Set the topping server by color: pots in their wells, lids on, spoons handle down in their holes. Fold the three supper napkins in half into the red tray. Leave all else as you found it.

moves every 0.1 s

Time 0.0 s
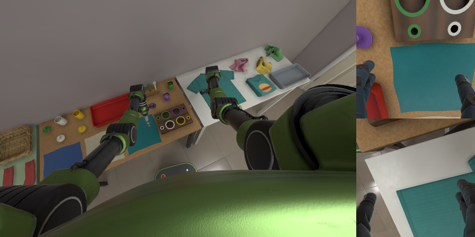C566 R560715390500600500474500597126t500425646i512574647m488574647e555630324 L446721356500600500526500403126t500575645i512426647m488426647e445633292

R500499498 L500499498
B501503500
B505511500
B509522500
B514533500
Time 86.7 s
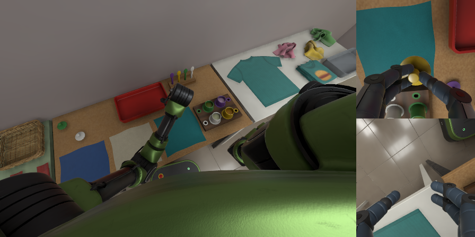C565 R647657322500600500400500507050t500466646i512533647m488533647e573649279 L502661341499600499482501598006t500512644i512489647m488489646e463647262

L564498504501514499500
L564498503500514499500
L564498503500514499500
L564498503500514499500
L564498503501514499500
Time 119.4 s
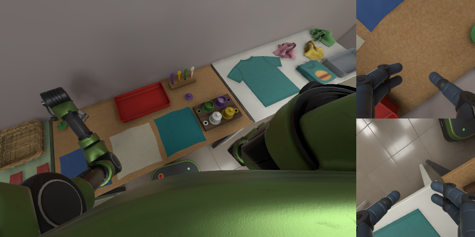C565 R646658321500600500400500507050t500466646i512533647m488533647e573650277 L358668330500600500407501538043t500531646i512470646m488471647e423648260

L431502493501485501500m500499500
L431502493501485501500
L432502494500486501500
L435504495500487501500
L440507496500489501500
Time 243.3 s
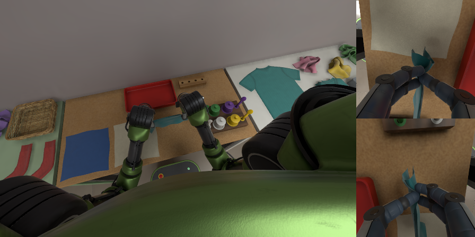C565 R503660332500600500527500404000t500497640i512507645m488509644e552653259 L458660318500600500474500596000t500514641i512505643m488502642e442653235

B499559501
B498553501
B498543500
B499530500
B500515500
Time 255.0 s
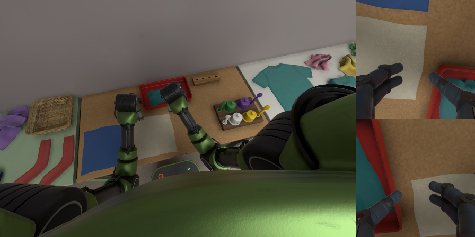C565 R490668345500600500521500402043t500469645i512530647m488530647e543653271 L445668333500600500473500596041t500530645i512471646m488471646e446653242

R491510448i500499500 L491510449
R492512449499498500500t500501500 L491512450
R492514450 L491514451499500500500
R493517454 L492517455t500499500
R494519459499499500500 L494519460499500500500
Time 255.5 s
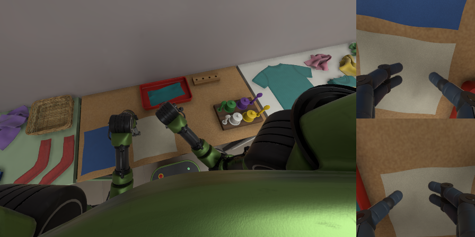C565 R487673326500600500523500403042t500470645i512529647m488529647e552654260 L442674315500600500473501596042t500530645i512471647m488471647e445653219

R496522470 L496521470
R498522480 L498522480
R499518488 L499518488
R499513493 L500513493
R500507496
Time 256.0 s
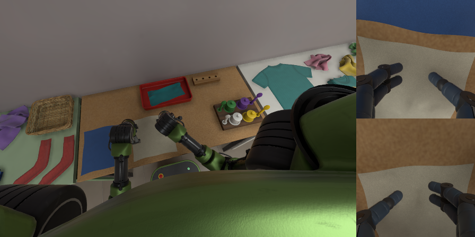C565 R486682318500600499523499403042t500470645i512529647m488529647e558653256 L441682306500600499473501596042t500530645i512471647m488471647e445650207

L500503498
hold
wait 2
R500501499 L500501500
R500504499 L500504500
R500508499 L500508500
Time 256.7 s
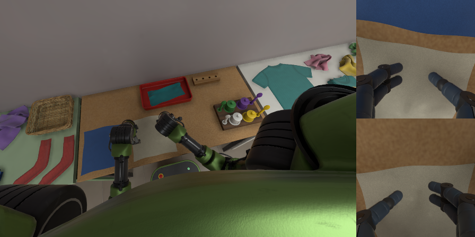C565 R485683317500600499523499403042t500470645i512529647m488529647e558653256 L441683306500600499473501596042t500530645i512471647m488471647e445650207

R500512499 L500512499
R500515499 L499514499
R500516499 L499516499
R500516499499500500500 L499516500500501500500
R500515499 L499515500
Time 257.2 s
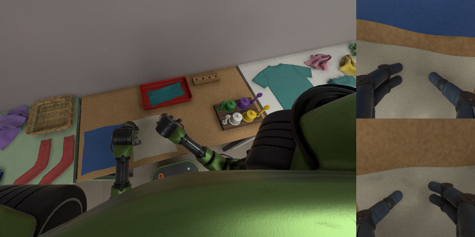C565 R485689317500600499523498403042t500470645i512529647m488529647e559653255 L440689306500600499473501596042t500530645i512471647m488471647e445650205

R500513499 L499512500
R500509499 L499508500500500500500
L500504499
hold
hold
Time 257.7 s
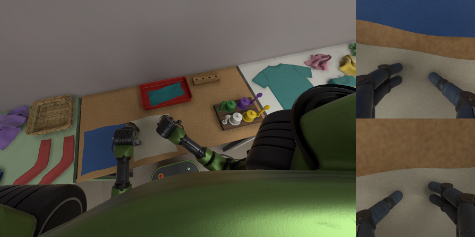C565 R485693317500600498523498403042t500470645i512529647m488529647e560653255 L440693306500600498473502596042t500530645i512471647m488471647e446650205

hold
R500500499 L500500500
R500501499 L500502500
R500503499 L500503500
R500504499 L501504499
R501504499 L501505499
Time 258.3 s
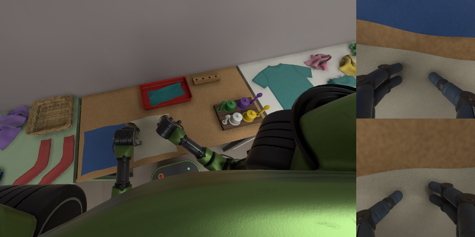C565 R485694317500600498523498403042t500470645i512529647m488529647e560653255 L440694306500600498473502596042t500530645i512471647m488471647e446650205

R501504499 L501505499
R501505499 L501506499
L501505499t500501501
L500504499
R500504500
Li500501500
Rm500499500
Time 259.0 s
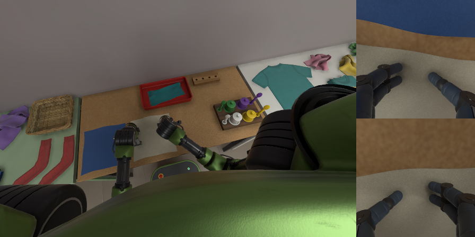C565 R488693320500600498524499403042t500470645i512529647m488529647e564653258 L443693309500600499473501596041t500529645i512471647m488471647e449649207

Lm500501500
L501503499t500502501
hold
Rt500500501
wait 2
L500504499
hold
Rt500505500i500495500m500495500 Lt500495500i500505500m500505500
R501503499 L500504499499500500500
R501504499m500495500 Lt500495500i500505500m500505500
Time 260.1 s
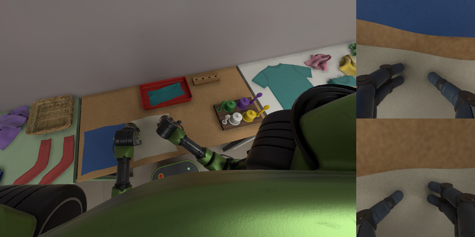C565 R488693320500600499524499403038t500471646i512528647m488525647e564652258 L443693309500600500473500596037t500528646i512474647m488475647e449649207

R501504499t500506500i500494500m500495500 Lt500500499i500505500m500505500
Ri500494500m500495500 L501504498m500505500
Rt500506500m500495500 Li500506500m500505500
Rt500507499i500493499m500495500 Lm500505500
Ri500493499m500495500 Lt500501501i500505500m500505500
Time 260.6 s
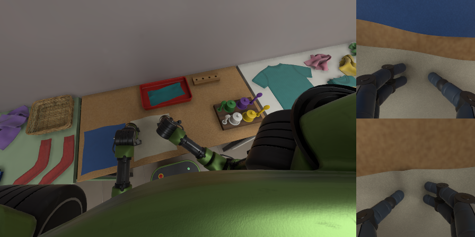C565 R488693320500600499524499403030t500473646i512522647m488518647e564653258 L443693308500600499473501596034t500529645i512476647m488479647e449649207

Rt500507499i500494500m500495500 Li500506500m500505500
Ri500495500m500495500 Lm500501500
Ri500495500m500495500 L500503500t500499500i500502499m500502499
Rt500507500i500494500m500495500 Lt500487496i500512496m500510496
Rm500495500 L500504500t500476491i500521493m500519493
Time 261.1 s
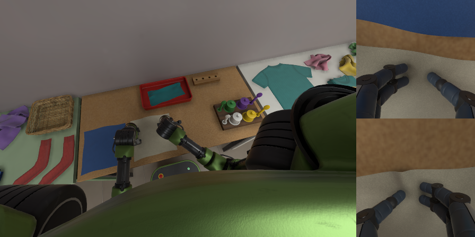C565 R488693320500600499524499403021t500475646i512515647m488512647e564652258 L443693309500600499473501596030t500527645i512479646m488483646e449649207

Ri500494500m500495500 Lt500469486i500524490m500523490
Rt500507499i500494500m500494500 L501502499t500476489i500519492m500519492
Rt500508499i500494500m500494500 Lt500486494i500513495m500513495
R500499499500500500500i500494500m500494500 Lt500514510i500490507m500491507
Ri500494500m500494500 L500499499t500512510i500493507m500493507
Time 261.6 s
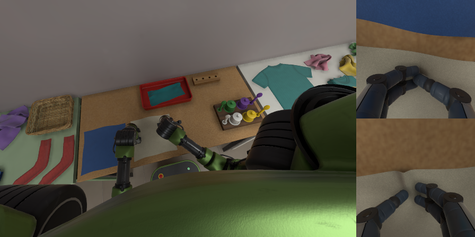C565 R485694317500600500523500403007t500481646i512507647m488504647e560653255 L440695306500600499473501596000t500508641i512496643m488498643e445649204

R500499500t500507499i500494499 Lt500509507i500495505m500496505
Rt500506499i500494499 Lt500502504i500499503m500499503
Rt500505500 Lt500499502i500502502m500502502
Rt500505500 Lt500498501i500502501m500503501
Rt500504500 Lt500496500i500504500m500504500
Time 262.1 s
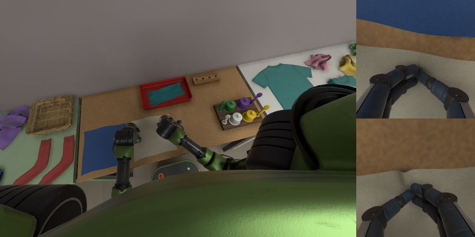C565 R488693320500600499524500403000t500489646i512500646m488500647e564652258 L443693308500600499473501596000t500511646i512495647m488497647e449649207

Rt500505500 L500504499t500495500i500505500m500503500
Rt500505500 Lt500495500m500501500
Rt500506500 Lt500495500i500501500
Rt500507499 Lt500493499
Rt500507499 Lt500493499
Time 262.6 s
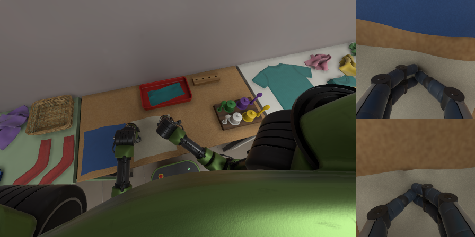C565 R488693320500600499524499403000t500493647i512502647m488502648e564653258 L443693309500600499473501596000t500507647i512495648m488497647e449649207

Rt500511494i500492496m500491495 Lt500488494i500511495m500510495
Rt500522487i500483491m500482490 Lt500477486i500521490m500519490
R501499499t500530479i500475485m500475484 L500503497t500470479i500526485m500526485
R501498498m500476485 L500499498
R501497498t500520486i500484489m500484489 L499497499t500480486i500515490m500517490
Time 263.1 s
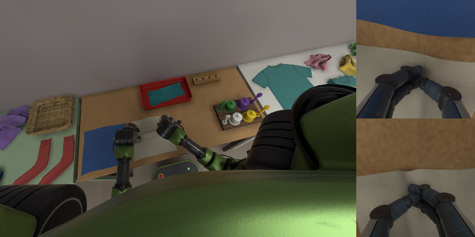C565 R488692320500600499524499403000t500502642i512496644m488496644e564652258 L443693308500600499473501596000t500498642i512504644m488504644e450649207

R500496498t500506496i500496497m500496497 L500496500t500494497i500503498m500503498
Rt500487503i500515502m500515502 L500497499t500513503i500485502m500485502
R500498499t500476504i500523503m500522503 Lt500524504i500481502m500475502
Rt500469503i500527502m500527502 L500498499t500527503i500469502m500470502
Rt500462505i500532504m500533504 Lt500533505i500463503m500466503
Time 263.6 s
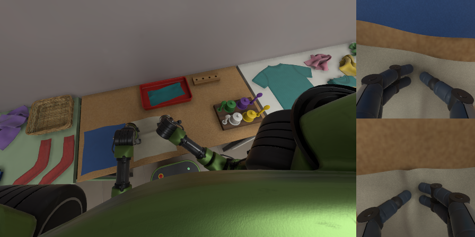C565 R485692317500600499523499403022t500478645i512517646m488517646e560653255 L440693306500600499473501596022t500520645i512482646m488481646e446649204

Rt500475501i500526501m500527501 Lt500525501i500473501m500475501
Rt500487500
hold
hold
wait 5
R501500499 L501501500501500500500
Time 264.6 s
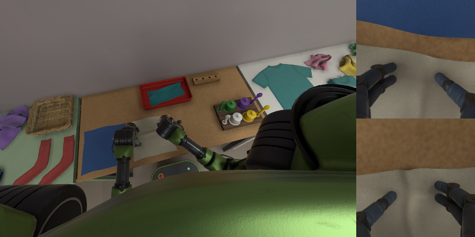C565 R485692317500600499523499403061t500460645i512539647m488539647e560653255 L440693306500600499473501596061t500540645i512461646m488461647e446650204

R501503498499500499500 L501503499
R501505497 L501505499
R501507497 L501506499
R501507498 L501506499
R501507499 L501506499
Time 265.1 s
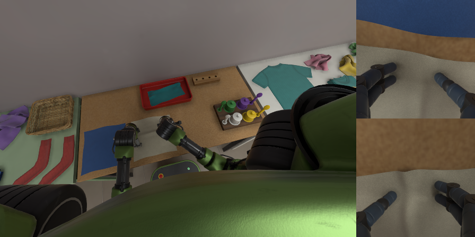C565 R488693319501600499524499403061t500460645i512539647m488539647e564652258 L443693308500600500473500596061t500540645i512461646m488461646e450649206

R501507500
R501506500 L500505499
R500505500i500501500 L500504500i500499501
R501504500
hold
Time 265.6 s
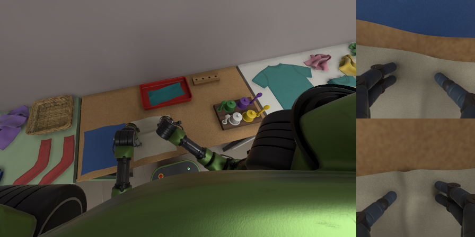C565 R488693319500600499524499403062t500460645i512539646m488539646e564652258 L443693309500600500473500596062t500540645i512461646m488461646e449649207

L501504499
Rt500499501
Lt500501501
Ri500501501
Lm500499501
Lt500501500
hold
Rt500502500i500498500m500497500 Lt500498500i500502501m500502501
R501504499t500505500i500495500m500495500 Lt500495500i500505500m500505500
hold
Ri500495500m500495500 L500504500i500505500m500505500
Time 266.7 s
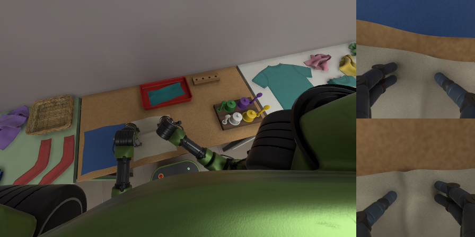C565 R488693319500600499524499403059t500461646i512538647m488537647e564652258 L443693309500600500473500596060t500539646i512462647m488462647e449649207

Ri500495500m500495500 Lt500500499
Rm500495500 Li500505500
Rt500501500i500499500m500495500 Lm500505500
Rm500495500 Li500505500m500505500
Rm500495500 Lt500500501i500501500m500505500
Rt500501500 Lt500496500i500503499m500503499
Rm500495500 Lt500483498i500513498m500513498
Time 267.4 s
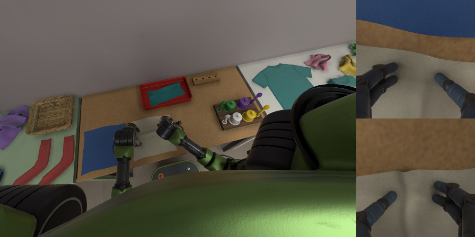C565 R488693319500600499524499403058t500460646i512537647m488534647e564652258 L443693308500600499473501596059t500540645i512463647m488463647e449649207

Rt500501500 Lt500471492i500523495m500522495
Rm500499500 Lt500466489i500526494m500525494
Rt500510498i500492499m500492498 L500503500t500473490i500527493m500522494
Rt500523495i500482497m500482496 L500502500t500483494i500520495m500518495
R501503500t500534489i500473493m500473492 Lt500490498i500514497m500514497
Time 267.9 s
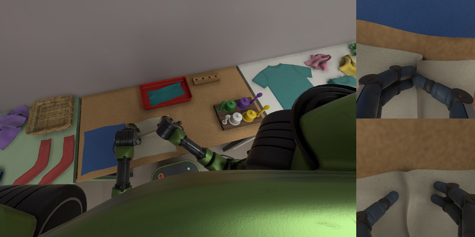C565 R488693319500600498524498403047t500468644i512536646m488528645e564652258 L443694308500600499473501596000t500503635i512492640m488492640e450649206

R500503501t500530489i500471493m500476493 L501501499t500518511i500488507m500492507
R500502501t500521492i500476494m500480495 L501502500m500493506
R500501500t500512497i500485497m500486497 L501503500t500506505i500497502m500497502
Rt500508499i500489498m500489498 Lt500487495i500510497m500508497
R500503499t500510497i500489497m500487496 L500505498t500476487i500519492m500516492
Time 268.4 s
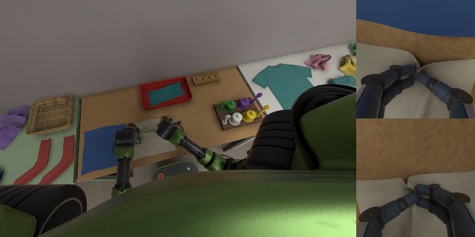C565 R488694319501600498524498403000t500496637i512507641m488506642e564652258 L443694308500600500473500596001t500509642i512490644m488492644e449649206

R500504500t500512496i500488496m500486495 L500504499i500519492m500516492
R500505500t500513495i500487495m500485494 Lt500486492i500515494m500514494
R501506500t500513494
R501506500t500514493i500486494m500483493 Li500513494
R501505500 L500503501t500513508i500493505m500493505
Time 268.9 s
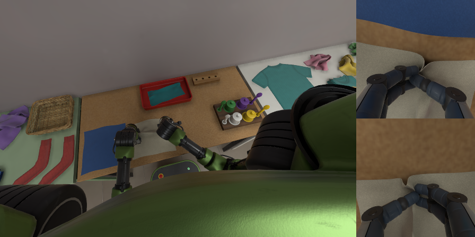C565 R488694319500600499524499403000t500497638i512507643m488505643e564652258 L443694308500600499473500596000t500499638i512497642m488497642e449648206

R500500501500500500500 L500500501t500509508i500496505m500496505
Ri500485493m500483492 Li500497504m500492504
Rt500515492 Lt500502504i500500503
R500501500t500516492m500483492 Lt500499502i500502502
Rm500482491 L500504499t500498501
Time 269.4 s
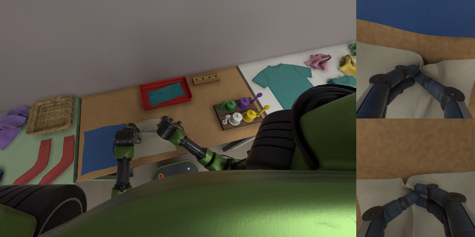C565 R488694319500600499524499403000t500496639i512506643m488505644e564652258 L443693308500600500473500596000t500505645i512496646m488491646e449648206

Rt500516491i500484492 Lt500496501i500504501
Lt500491496i500507497m500507498
Lt500480488i500516492m500517493
Lt500471479i500525485m500525487
Lm500521489
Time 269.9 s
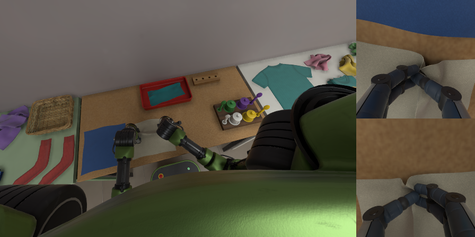C565 R488694319500600499524499403000t500497639i512506644m488505644e564652258 L443693308500600500472500596000t500501644i512497646m488495645e449648206

Lt500476483i500523487
Lt500480485
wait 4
R500500500 L500502501
R500499500 L500500501
R500496500 L500497502
R501493500m500482491 L500493502
R501489500 L500490501
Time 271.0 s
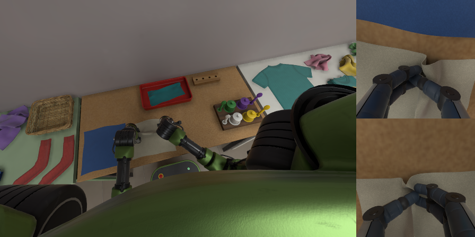C565 R484693321500600499524499403000t500497639i512506644m488504644e560652259 L439692310500600499473501596000t500497641i512501644m488498644e445648208

R500487500t500517491i500484492 L500488500
R500487499 L500487500i500519489
R500487499t500517490m500482490 L500487500
R500488499501500500500t500517490i500483491m500481490 L500487500
R500489500 L500488500
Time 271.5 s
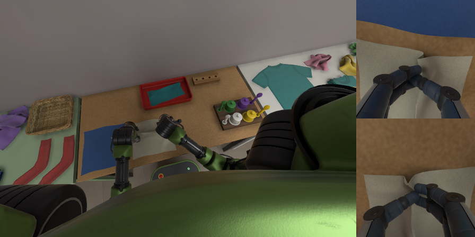C565 R485689317500600499523499403000t500497640i512506644m488504644e560653255 L440689306500600500473500596000t500497641i512501644m488498644e446650205

R501492500 L500491500t500486490i500513492m500513493
R501494500 L500494500t500491493i500509495m500508496
Lt500495496i500505497m500504498
R500498499 Lt500499499i500501499m500501500
Lt500505502i500496502m500496502
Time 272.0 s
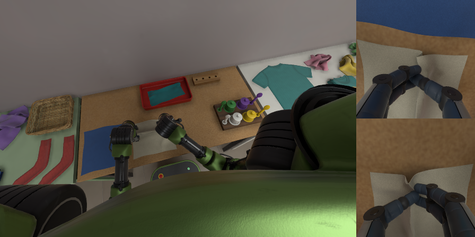C565 R485686317500600500523500403000t500497640i512506644m488504645e559653256 L440686307500600500473500596000t500499641i512501644m488497644e446650206

Lt500505502i500496502m500496502
Lm500496502
Lt500504501i500497501
Lt500507502i500494502m500494502
R501501500499500499500 L500500501t500518503i500483503m500486502
R501502500498500499500 L500500502t500529503i500476503m500478502
R501503499 L500500502t500530502i500472502m500479500
